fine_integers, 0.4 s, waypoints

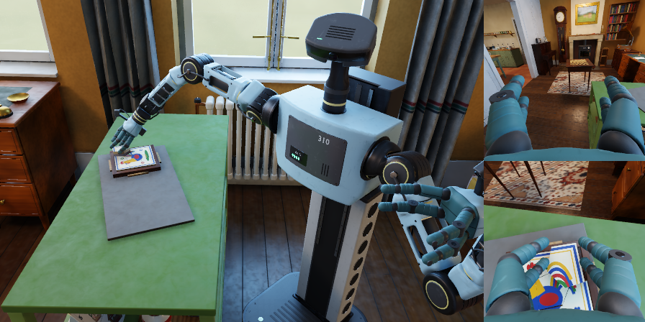R 338 -788 848, 62 -29 -73, -50 -86 -8, 41, tips 19 -29 130, 19 28 130, -19 32 131, -19 -32 131. L 361 371 1242, 85 -52 -7, -52 -85 -7, 112, tips 19 66 131, 19 -66 131, -19 -66 131, -19 66 131. Base. Camera 872 533 1644, -57 -62 -54, -75 67 2
33788,-78808,84758,27159,-7725,10921,4104,1857,-2932,13037,1857,2792,13035,-1857,3243,13091,-1857,-3238,13095,36094,37092,124151,19911,-6301,18891,11170,1857,6612,13103,1857,-6613,13101,-1857,-6613,13101,-1857,6615,13100,0,0,0

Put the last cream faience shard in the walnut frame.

33206,-79749,84087,27014,-7983,10883,4117,1857,-2961,13008,1857,2758,13029,-1857,2711,13007,-1857,-2707,13011,36098,37122,124138,19914,-6291,18896,11170,1857,6612,13103,1857,-6616,13100,-1857,-6616,13100,-1857,6616,13100,-4,1,-4
